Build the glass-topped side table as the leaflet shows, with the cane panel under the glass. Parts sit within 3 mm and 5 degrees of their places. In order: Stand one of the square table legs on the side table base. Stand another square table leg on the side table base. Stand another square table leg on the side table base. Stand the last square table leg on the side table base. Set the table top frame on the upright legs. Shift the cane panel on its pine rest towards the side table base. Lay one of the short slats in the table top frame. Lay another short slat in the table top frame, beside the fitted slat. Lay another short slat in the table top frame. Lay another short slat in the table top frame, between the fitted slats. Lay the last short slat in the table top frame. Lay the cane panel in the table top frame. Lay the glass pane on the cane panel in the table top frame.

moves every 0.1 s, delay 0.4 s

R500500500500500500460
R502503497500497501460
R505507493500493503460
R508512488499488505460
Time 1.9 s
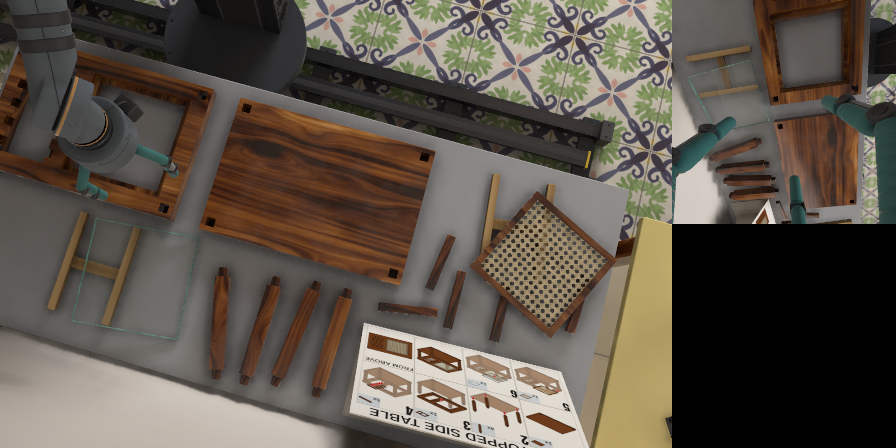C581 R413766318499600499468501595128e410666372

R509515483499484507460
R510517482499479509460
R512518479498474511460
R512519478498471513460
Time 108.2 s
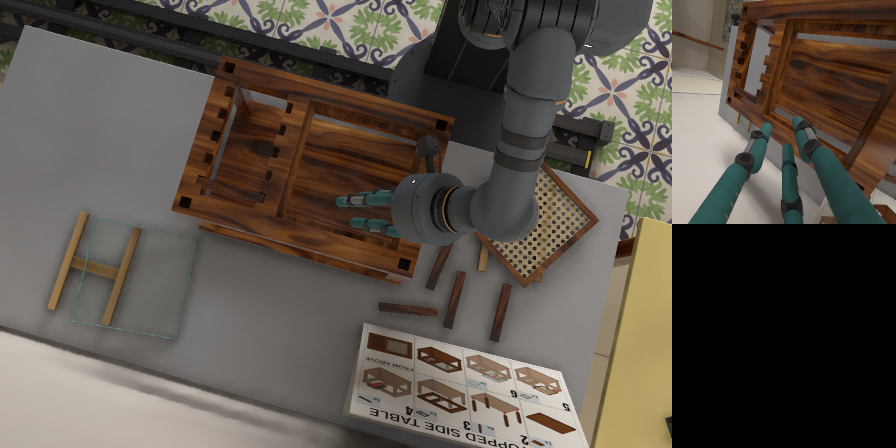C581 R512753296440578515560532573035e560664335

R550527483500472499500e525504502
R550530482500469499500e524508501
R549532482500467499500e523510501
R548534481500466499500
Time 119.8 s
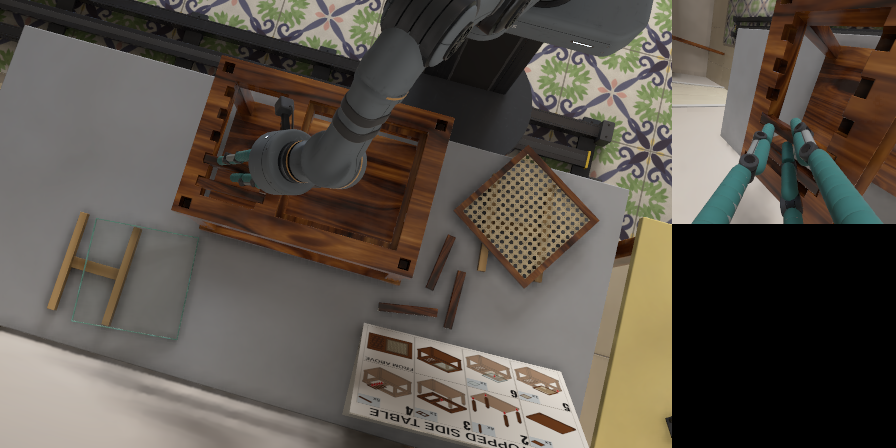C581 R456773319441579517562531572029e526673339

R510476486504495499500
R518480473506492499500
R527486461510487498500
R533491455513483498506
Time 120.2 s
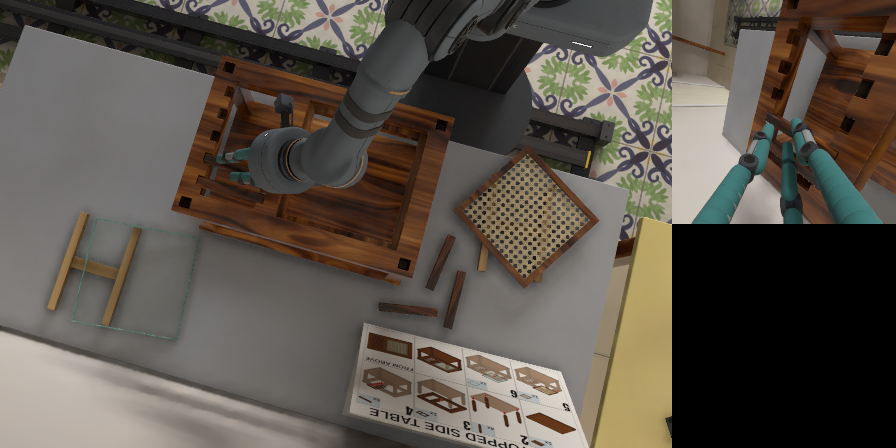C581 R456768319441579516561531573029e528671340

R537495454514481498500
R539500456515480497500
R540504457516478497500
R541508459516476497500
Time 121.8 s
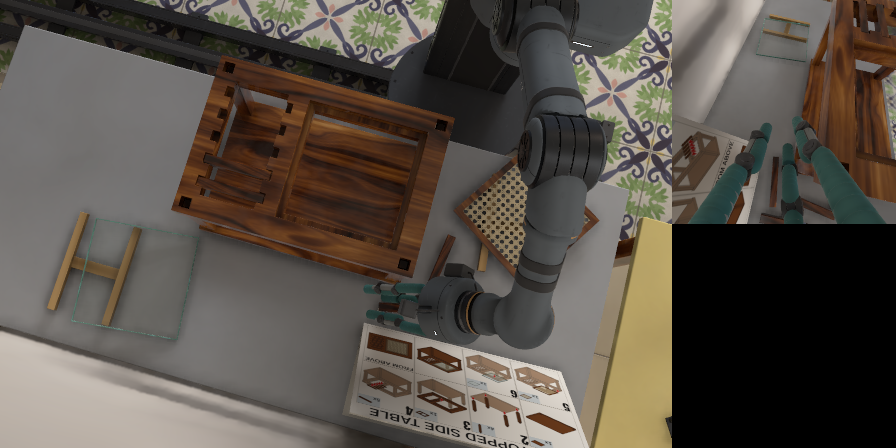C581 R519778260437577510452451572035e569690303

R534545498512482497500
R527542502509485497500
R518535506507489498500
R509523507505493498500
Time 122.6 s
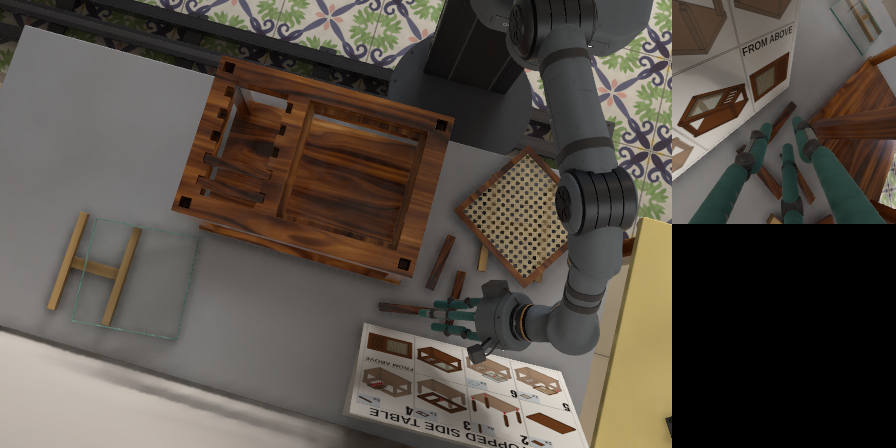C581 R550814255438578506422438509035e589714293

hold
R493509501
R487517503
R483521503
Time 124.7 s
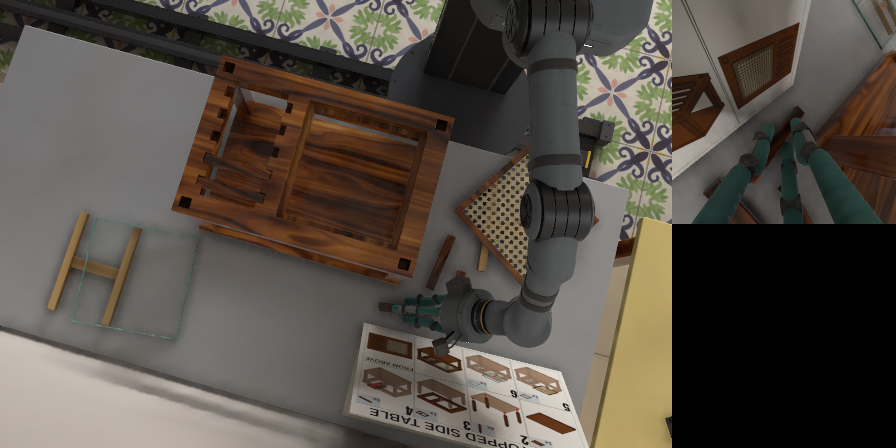C581 R537832258439579507422438509029e581730292

hold
hold
hold
hold
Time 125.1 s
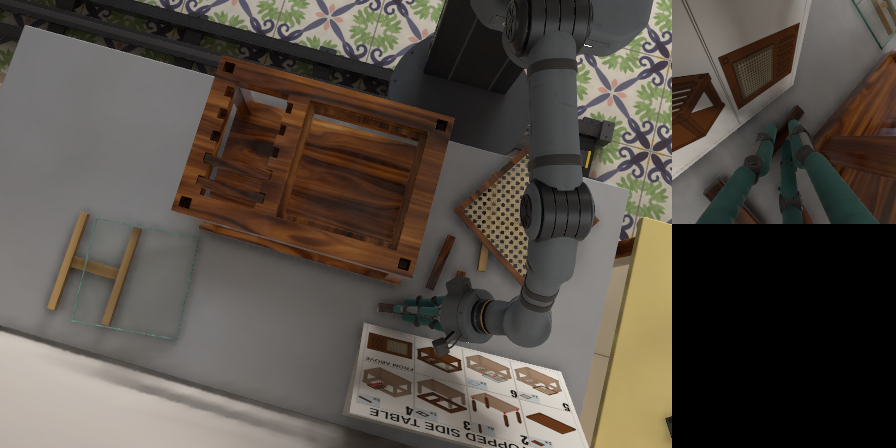C581 R537832258439579507422438509021e581730292

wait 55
R500493500
R500486500
R500483500
R500485501
R500491501
R500497500
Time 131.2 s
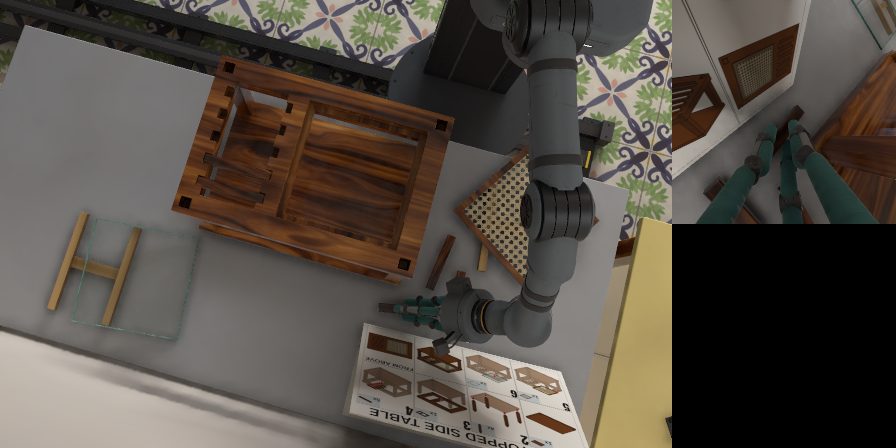C581 R537832258439579507422438509021e581729292

hold
hold
hold
R500499500
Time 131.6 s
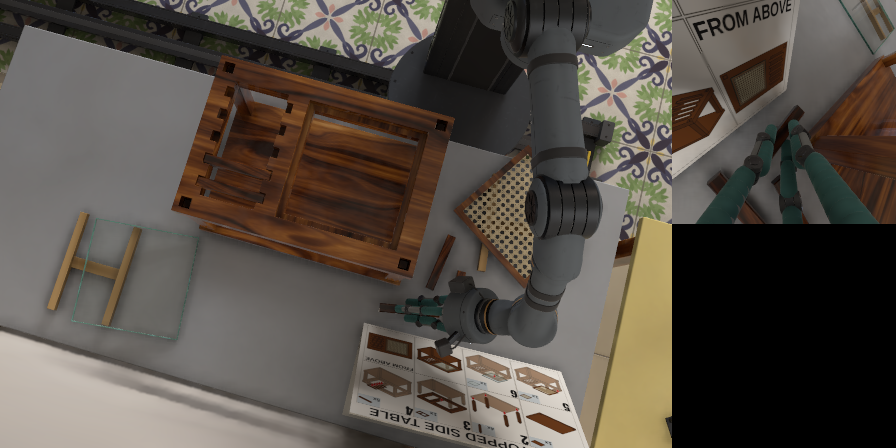C581 R537825258439579506422438509021e581723292

R500494500e498494502
R500488500e498488502
R500482500e499481500
R500476500e500475500
R501472500e500471501
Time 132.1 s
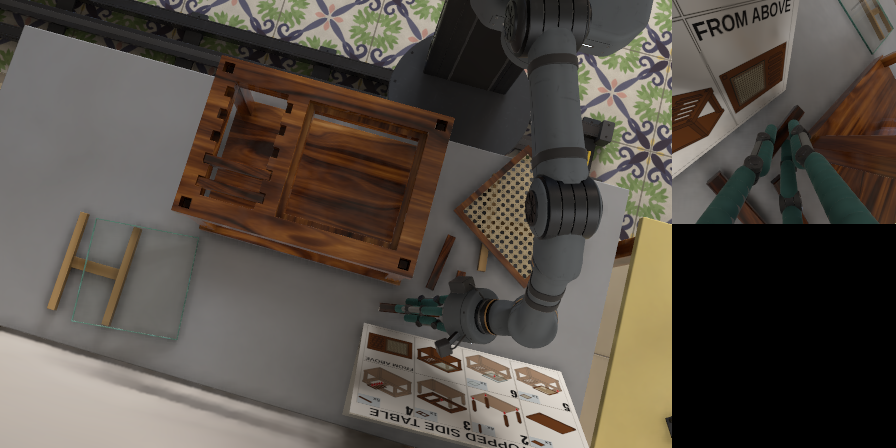C581 R537825258439579507422438509021e581723292

R500474501e499473501
R499476501e499476500
R500477500e500477500
R501479499e500478500
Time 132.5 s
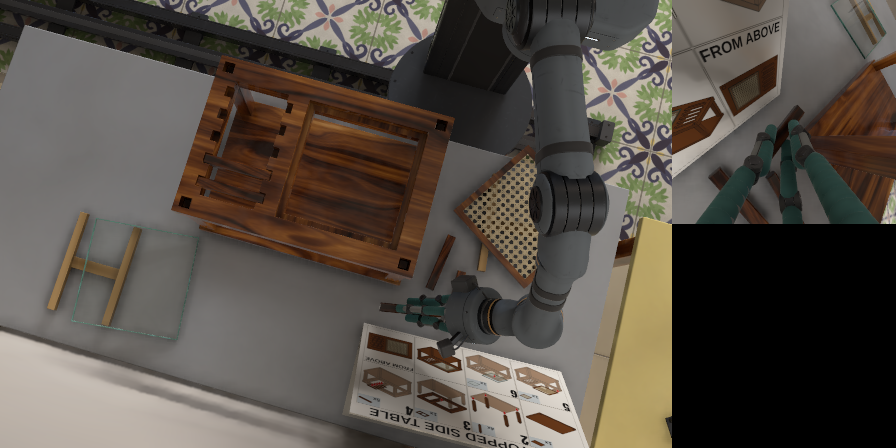C581 R537817258439579506422438509021e581715292

R500478500e500478500
R499478500e499477500
R500477500e499476500
R500478500e500477500
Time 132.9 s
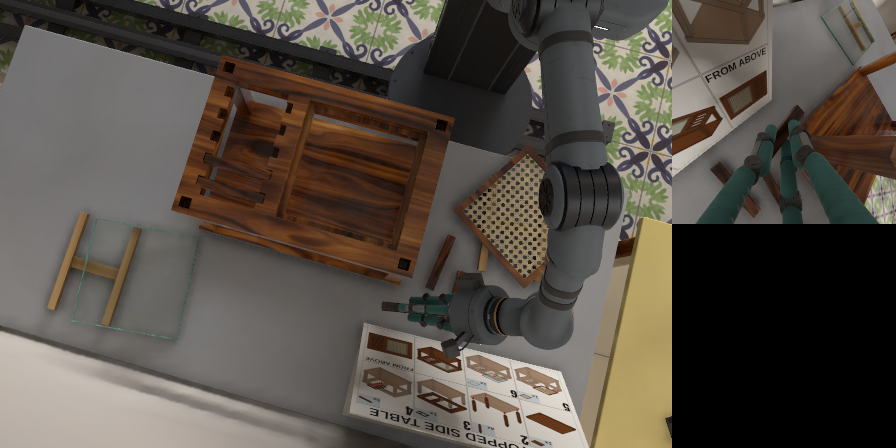C581 R537806258439579507422438509021e581704293

R500481500e500480500
R500487500e500487500
hold
R500499500
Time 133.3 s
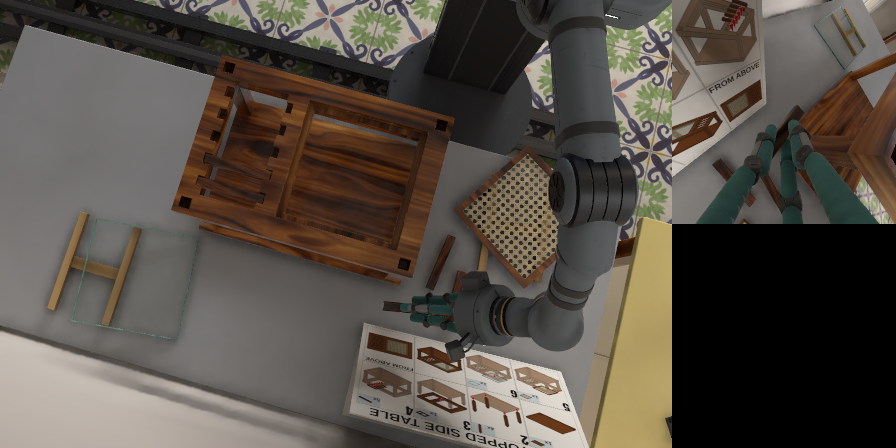C581 R537796258439579507422438509021e581694293

hold
hold
hold
hold
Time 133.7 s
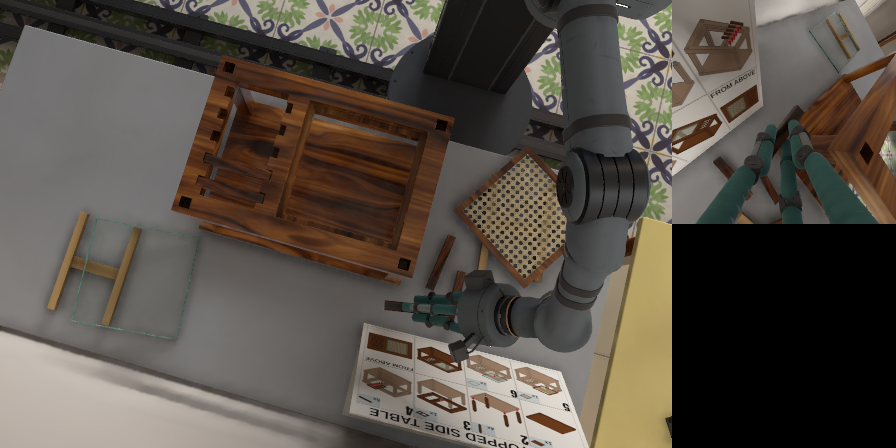C581 R537790258439579507422438509021e581688292

R499485501
R498469502
R496454505
R492447510
R483449519
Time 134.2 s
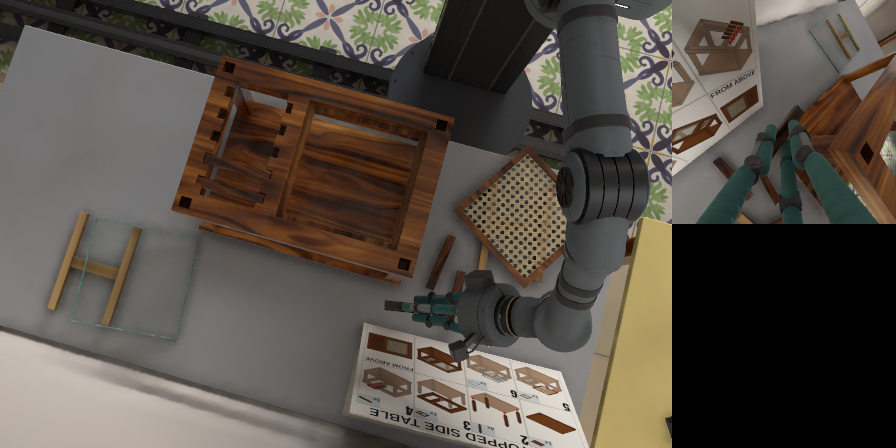C581 R537790258439579507422438509021e581688292

R474457528
R465471537501501499500
R460483542501502499500
R458492545500503499500
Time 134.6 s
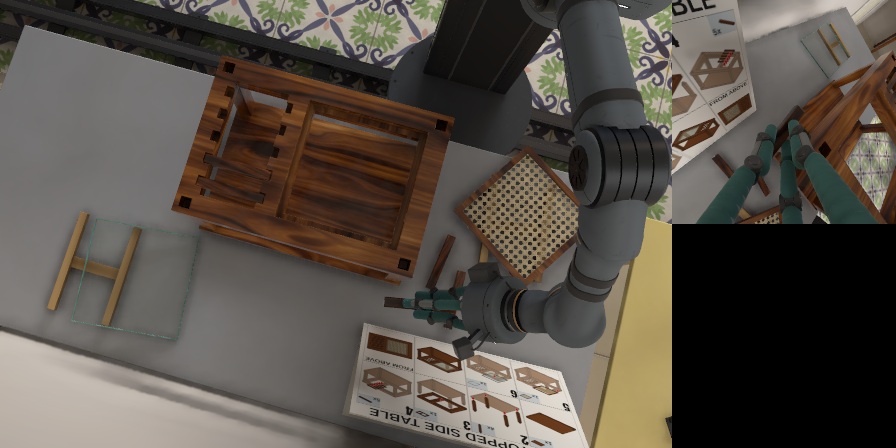C581 R536772260439579506422439509021e579671296

R459497545500504499500
R459499546500504498500
R459499546500504498500
R458500546500504498500
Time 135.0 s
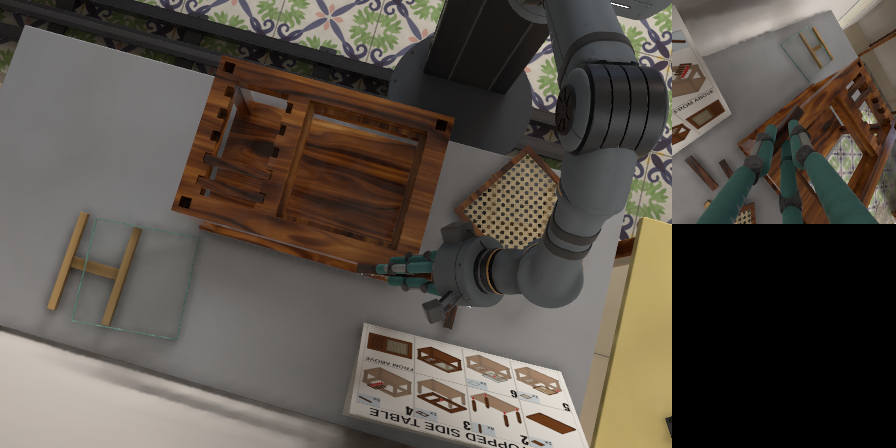C581 R522759275440580506421439509021e567653306

R458500546500504498500
R458500546500504497500
R458501546500504498500
R458502546500504498500
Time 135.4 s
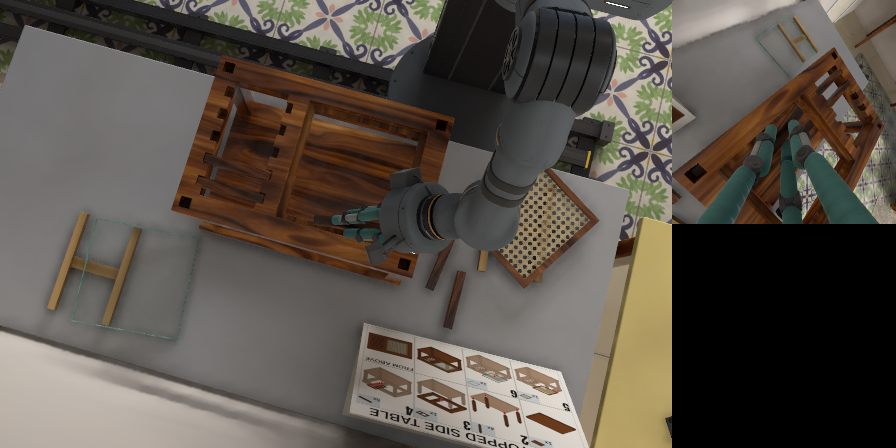C581 R506758292442581509420441513021e552646316

R459503545500503498500
R459506544500503498500
R462510541500503499500
R468512534
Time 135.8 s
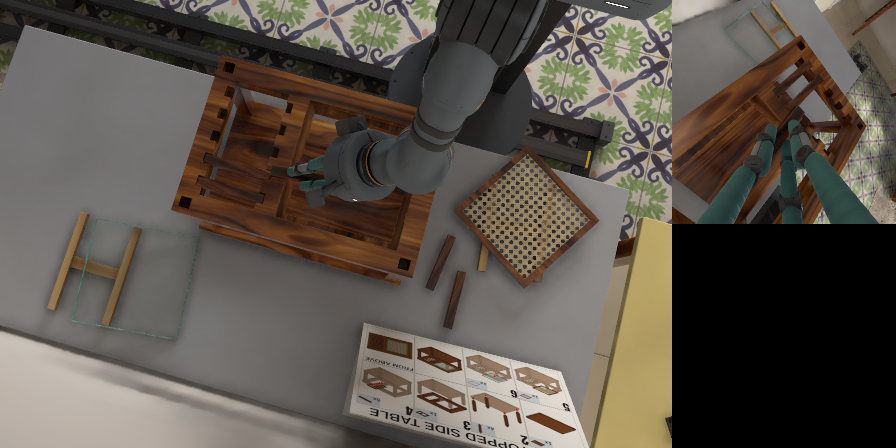C581 R485758314446583512419445519021e535643328

R476511526500501500500
R488506514
hold
R501500499500500500500
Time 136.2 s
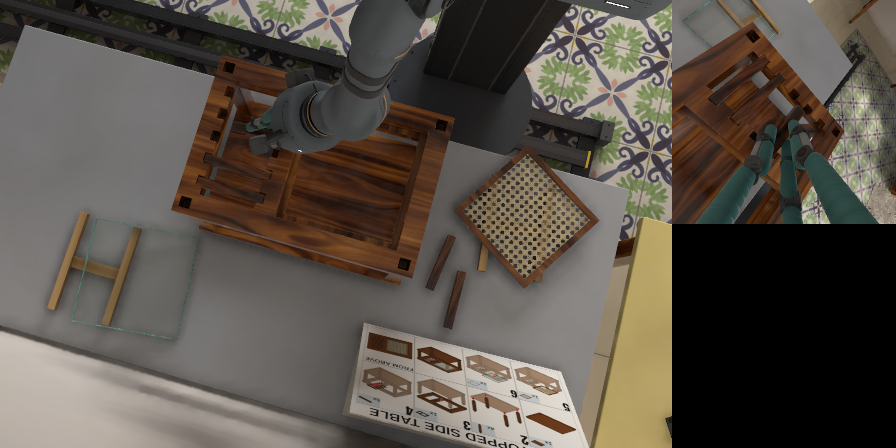C581 R468761333450585515418448523021e519644340

hold
hold
hold
hold
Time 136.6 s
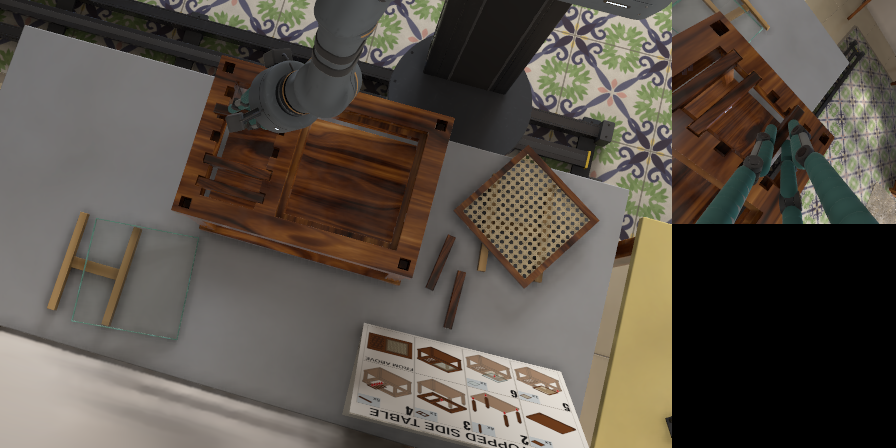C581 R461764341450585515418448524021e513646345

R502504499
R503508499
R502508499500501500500
R501506499
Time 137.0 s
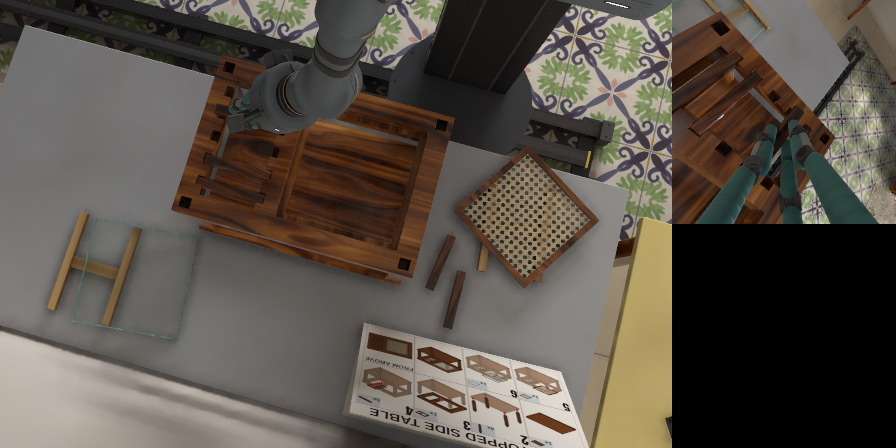C581 R461765340450585515418448524021e513646345

R500506500
R499505500
R498503500
R498502500500500501500
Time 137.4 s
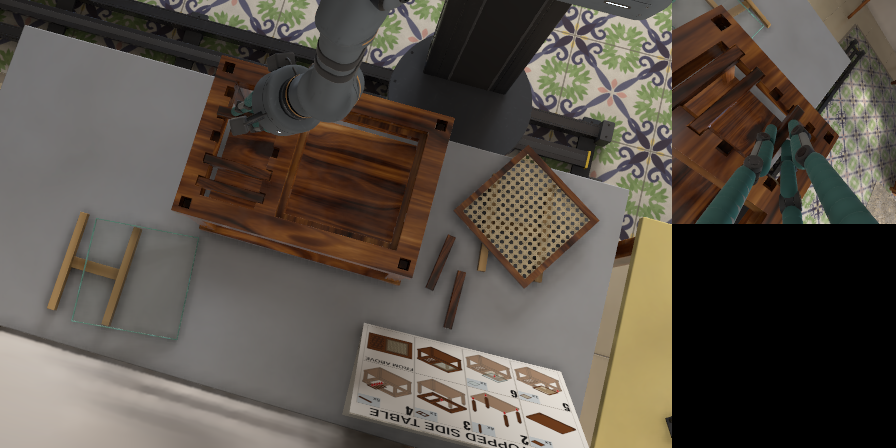C581 R462767340450585515418448524021e512648344

R498502501501500502500
R499502500501499503500
R500502500501500504500
R500503500501500504500
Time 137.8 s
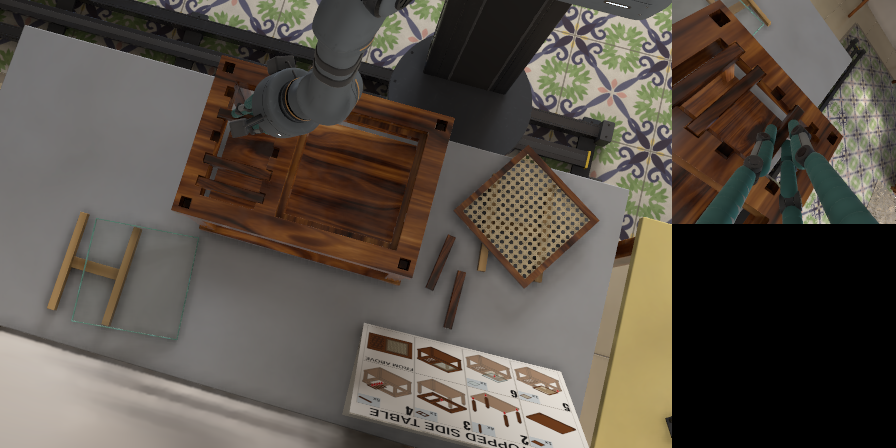C581 R462769340450585515418448524021e511650343

R500504500501500504500
R501504500501500503500
R501504500501500503500
R501504499501500503500e504508497
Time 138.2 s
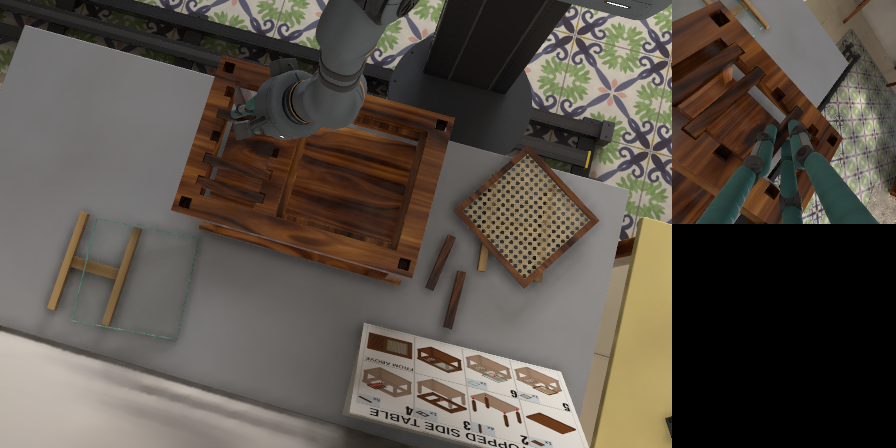C581 R461770340447583516420444523021e512652341

R501503499
hold
hold
hold
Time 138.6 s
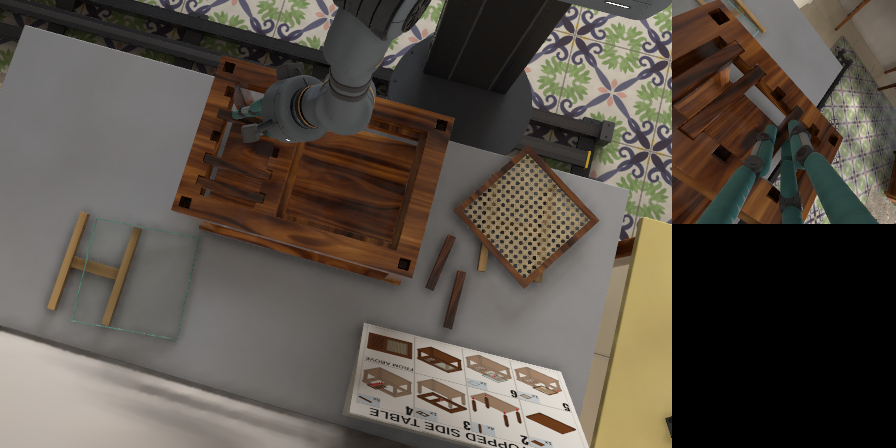C581 R462772340442580517423440522021e512655339

hold
hold
hold
hold
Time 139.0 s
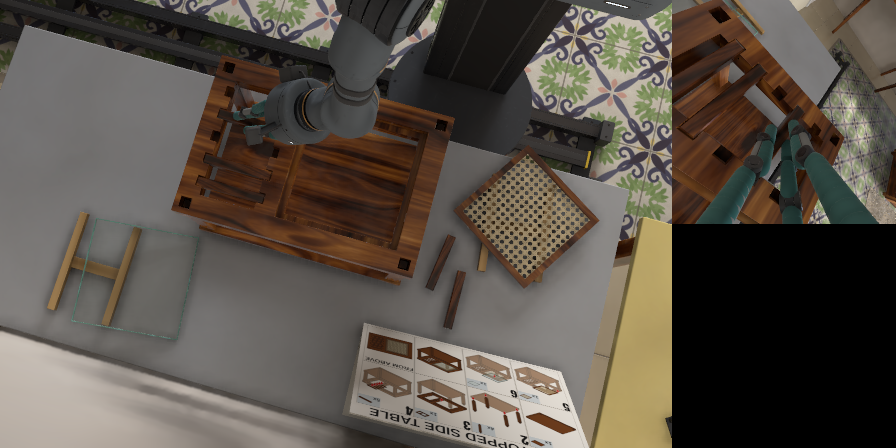C581 R462772340441579518424438522021e513657338

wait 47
R500500500500500500510
R500500500500500500506
hold
hold
R500498500
R501488500
R503478499
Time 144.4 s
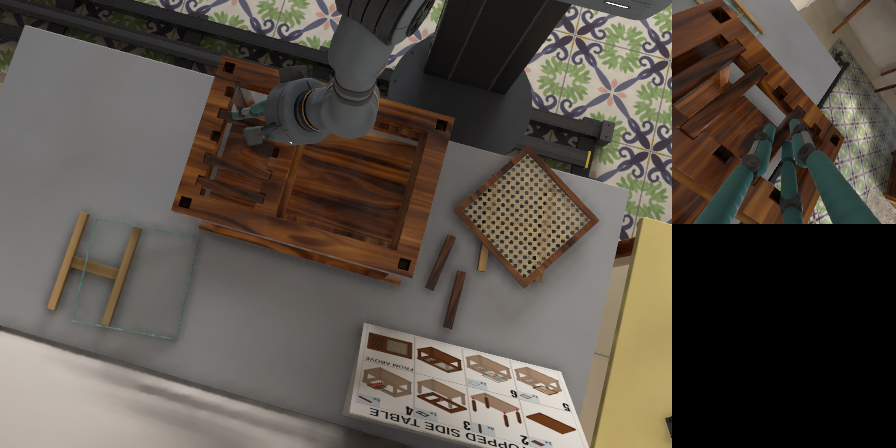C581 R462772340441579518424438522027e513657338

R511476492498501499500
R522479483497501498500
R534484472495502497500
R543488464493502496508
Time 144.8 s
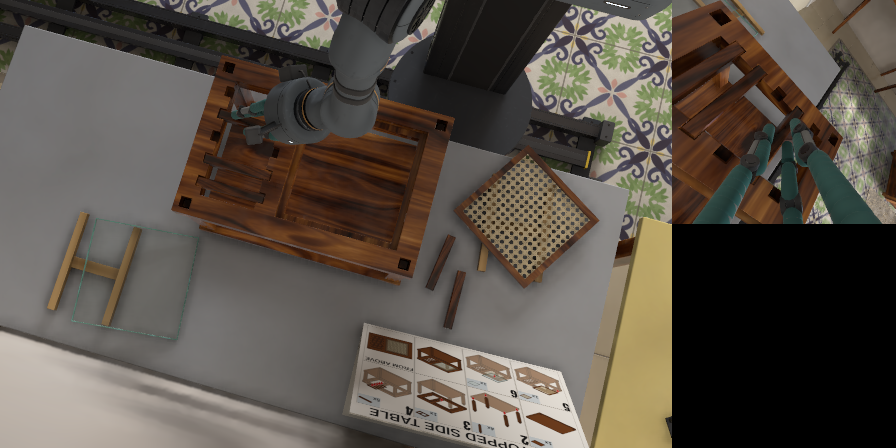C581 R462770340441579518424438522027e514655339

R548492461492502496500
R549496460491503495500
R549499461491503494500
R550500462490502494500
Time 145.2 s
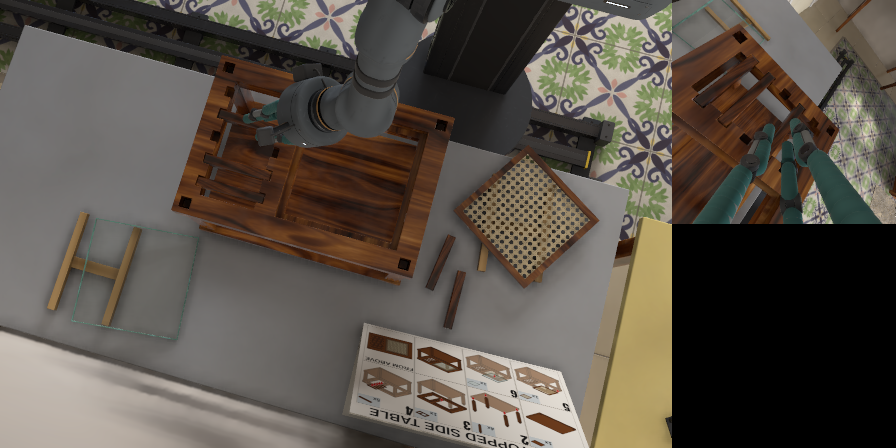C581 R471761333443581514423442526027e523645339

R552500464489502494500
R554500467489503493500
R556500471489503493500
R558501476489503493500
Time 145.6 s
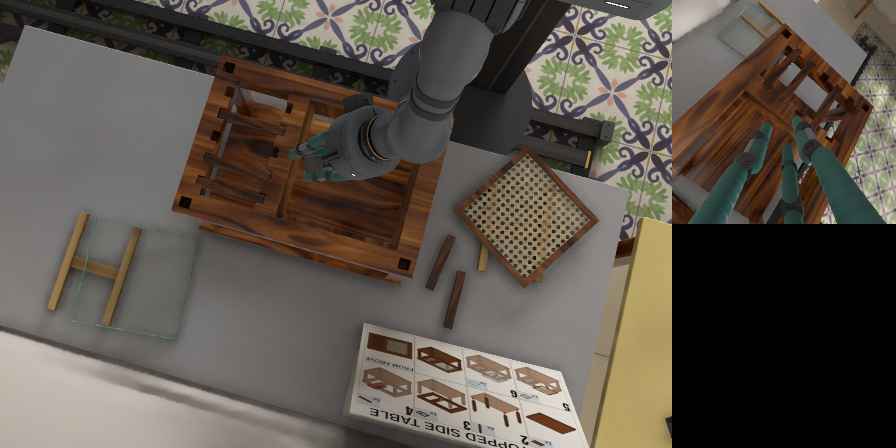C581 R489759318448585507421450535035e537640332

R560500482488503492500
R561500486488503492500
R561501490488503493500
R562502491488502493500
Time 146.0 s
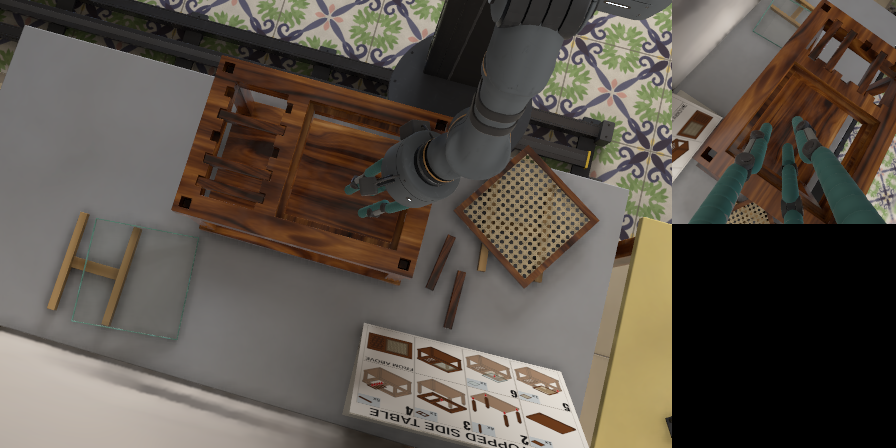C581 R516758302457590493419465546035e550637330

R561506491488502492500
R558512489488503492500
R550525486488503492500
R538538483489502493500e518544507
